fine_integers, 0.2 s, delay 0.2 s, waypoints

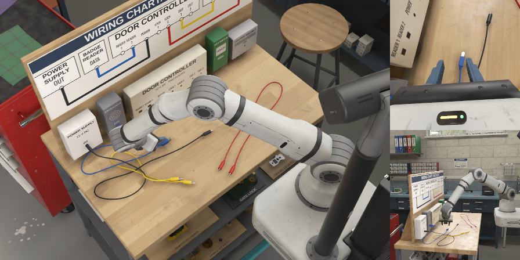R 588 245 67, 19 -65 -73, -98 -21 -7, 46. Base. Camera -303 753 1517, 46 -35 -81, -63 -77 -3
58794,24491,6675,19973,-16656,8466,4575,0,0,0

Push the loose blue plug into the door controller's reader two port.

58118,22718,4075,17124,-15833,8959,4575,-12,0,1
